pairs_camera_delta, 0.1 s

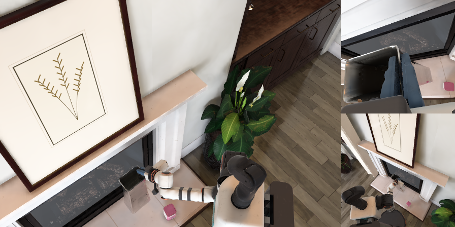R -157 294 1800, -65 -7 75, 68 -49 54, 8. Camera 2574, 3 -56 -82

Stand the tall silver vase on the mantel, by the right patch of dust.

position x=+1 y=-4 z=-8 rotation rx=+0.2 ry=-1.9 rz=+0.7 grip=-8
